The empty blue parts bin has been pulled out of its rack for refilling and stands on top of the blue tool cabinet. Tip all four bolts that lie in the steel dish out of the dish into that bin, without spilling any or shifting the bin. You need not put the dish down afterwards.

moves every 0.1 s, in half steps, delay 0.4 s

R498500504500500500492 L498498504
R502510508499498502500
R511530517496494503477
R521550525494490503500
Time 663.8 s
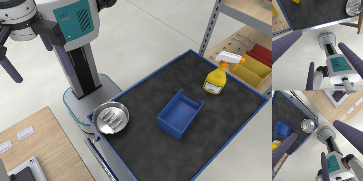C553 R446581327500600500423500436116e387556396 L521577416500600500423500436116e501551505

R529568534494486503484
R535578540493484505500
R537584541490484506482
R539584541491482504500
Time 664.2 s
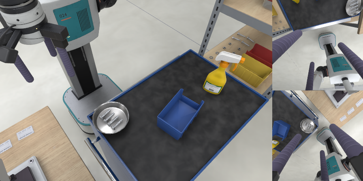C553 R448586329498600498425498434093e385555397 L521577416500600500423500436116e500551505

R541586542491482504482
R539586541490482506500
R539586541490482506484
R539586541493482505500e530508500
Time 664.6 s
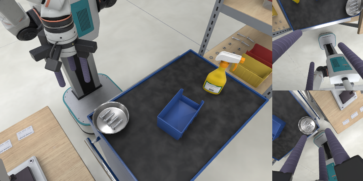C553 R455602336494600492432491427062e380552400 L521577416500600500423500436116e500551505

R537588541493484505500
R538588539491484504500
R536588538491482504500
R533582536493484505500
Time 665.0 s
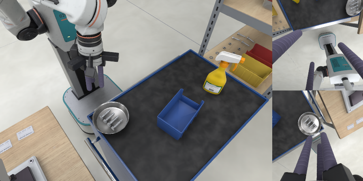C553 R466624346491598483445481418029e382553400 L521577416500600500423500436116e500551505

R530576532494486503500e549516506
R525562525495488502500e548508524
R516544520495492502500e545504534
R509524514e531504523
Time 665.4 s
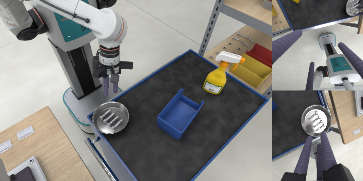C553 R475644354489596476457474413029e390555401 L521577416500600500423500436116e501551505

R502508505498498499500e514504508
Re505504498
hold
hold
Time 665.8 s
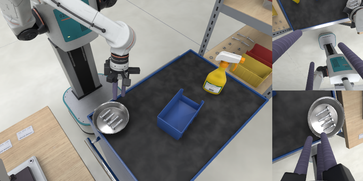C553 R480657359488595471465469412029e401557406 L521577416500600500423500436116e500551505

hold
hold
R496496503
R495496502
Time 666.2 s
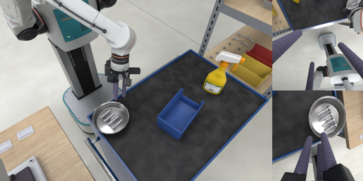C553 R480658359489595471465469412029e402556407 L521577416500600500423500436116e500552505

hold
hold
R497502501
R496516495e515506501
R493532487e524510506
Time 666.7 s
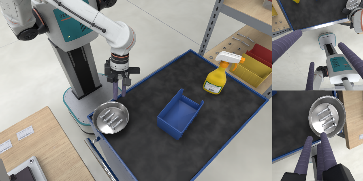C553 R480657360489595471465469412029e401556407 L521577416500600500423500436116e500552505

R492542485e528514506
R492546485e530514507
R493544487e529514505
R493540492e528516504
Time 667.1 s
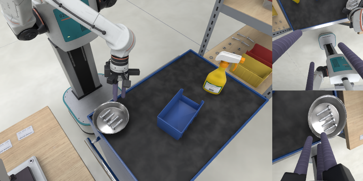C553 R479660359488595471465469412029e402556407 L521577416500600500423500436116e500551505

R494530494e521514502
R496518495e516510500
R496508498e510508499
Re506506497
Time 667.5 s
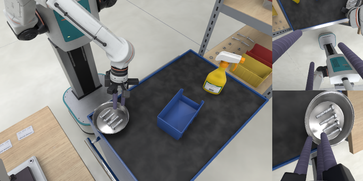C553 R478670355488595471465469412029e408559409 L521577416500600500423500436116e501551505

hold
R497496501500500500471
R497498501
hold
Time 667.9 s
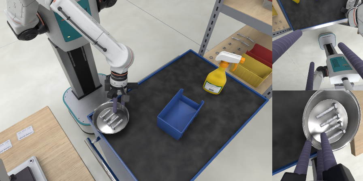C553 R478675354488595471465469412029e411560410 L521577416500600500423500436116e500551505

hold
hold
hold
hold
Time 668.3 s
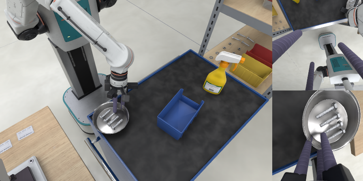C553 R478674354488595471465469412022e411560410 L521577416500600500423500436116e500551505

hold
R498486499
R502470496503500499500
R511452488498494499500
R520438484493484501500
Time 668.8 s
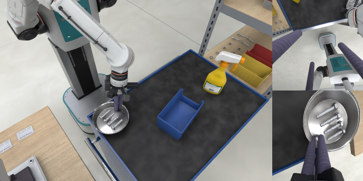C553 R478674354488595470465468412011e411560411 L521577416500600500423500436116e501551505

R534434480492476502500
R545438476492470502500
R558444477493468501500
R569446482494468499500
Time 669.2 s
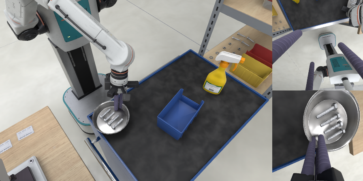C553 R479669353489595471467469411012e409559410 L521577416500600500423500436116e500551505

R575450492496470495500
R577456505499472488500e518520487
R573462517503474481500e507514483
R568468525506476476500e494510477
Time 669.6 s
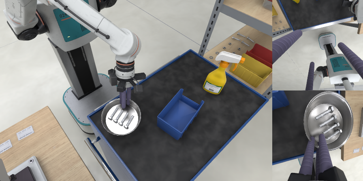C553 R489657348495594466487466407016e409560409 L521577417500600500423500436116e500551505

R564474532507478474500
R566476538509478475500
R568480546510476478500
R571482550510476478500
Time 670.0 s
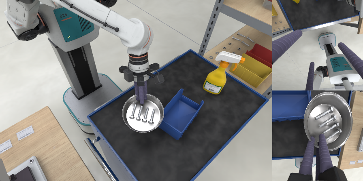C553 R507648348509594468505467406017e412563406 L521577416500600500423500436116e500551505

R570486556511476479500
R567488557511474479500
R566490551514474478500
R563492548515476481500
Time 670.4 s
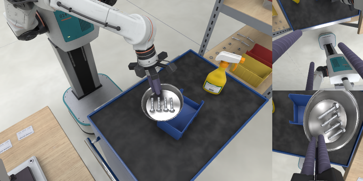C553 R522644356530593479517473405010e410566400 L521577416500600500423500436116e500551505

R554496538514478483500
R546500529511482483500
R533500518509486487500
R520498513507490492500
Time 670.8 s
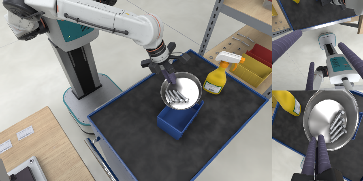C553 R538642368546589496532479408010e413573394 L521577416500600500423500436116e500551505

R507496508503494495500
R500494504
hold
hold
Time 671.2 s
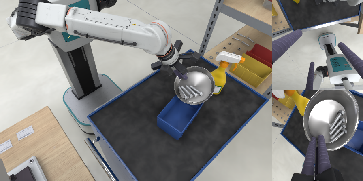C553 R549643374554583511543484411010e418583389 L521577416500600500423500436116e500551505

hold
R497494501497500496500
R496494498502500492500
R493492496511500488500
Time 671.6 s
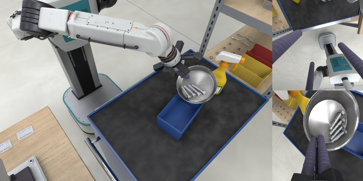C553 R550643375555582514545485412010e419585388 L521577416500600500423500436116e500551505

R489494492518500483500
R488492489525500479500
R486490488526500478500e467554439
R486488488526500478500e465566438
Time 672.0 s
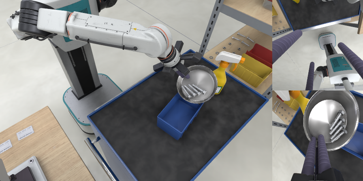C553 R551643375557581515545485412010e418585387 L521577416500600500423500436116e500551505

R486486488526500478500e465566447
R486486488523500478500e469564456 L496498503
R487486491522500480500e473568462
R486486488522500480500e477568467
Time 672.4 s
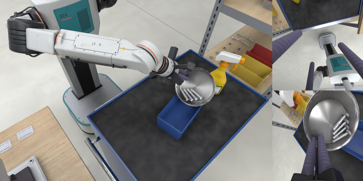C553 R549642372568567530544496410010e410593376 L521577416500600500423500436116e500551505

R486488488522500480500e480564473
R486488488521500482500e485570478
R486486488521500482500e484570483
R486486488519500481500e487570486
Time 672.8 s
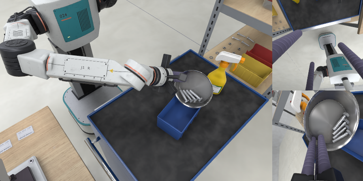C553 R547640370576552540544505410010e402606366 L521577416500600500423500436116e500551505

R486486488519500481500e494570490
R486486488521500482500e494572494 Le503506490
R485486485521500482500e496576500
R484486487522500480500
